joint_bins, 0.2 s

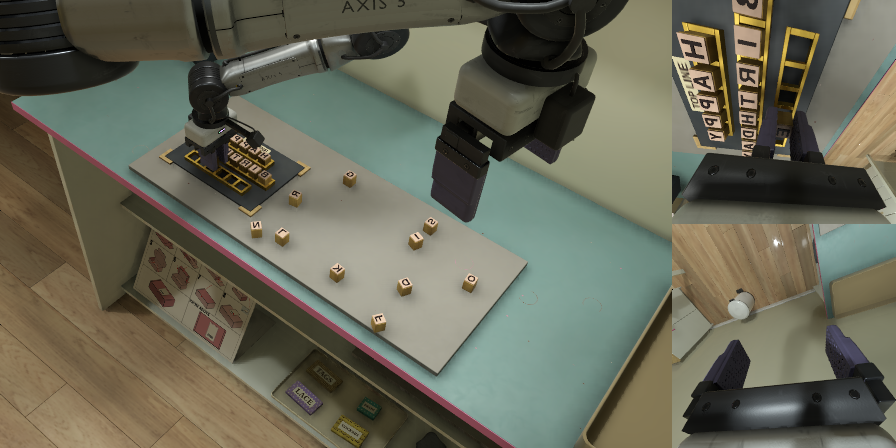R joints 113 4 -98 57 112 -97 53, 607 6 688, 0 0 -100, 0 100 0, 94. L joints 5 40 -124 108 -18 -72 -47, -120 207 59, 0 0 -100, 17 -98 0, 19. Torso joints 730. Base. Camera 825 -394 1082, -47 48 -74, 67 74 6

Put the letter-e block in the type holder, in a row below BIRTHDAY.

128 128 128 128 128 128 128 255 128 127 128 125 128 130 129 0 128 128 128 128
